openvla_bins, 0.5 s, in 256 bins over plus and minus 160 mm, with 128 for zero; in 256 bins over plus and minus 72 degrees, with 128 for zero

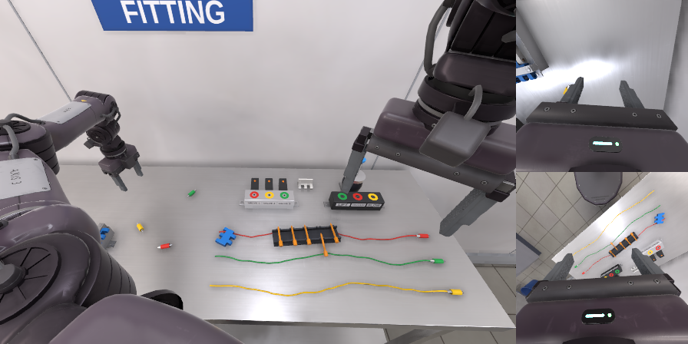R 178 39 288, 0 73 69, -82 -39 41, 110. L -448 29 785, 0 73 69, 33 -65 69, 68. Base. Camera 670, 0 -72 -69

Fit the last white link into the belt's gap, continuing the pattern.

128 128 128 128 128 128 255 128 128 127 128 128 128 157 155 81 108
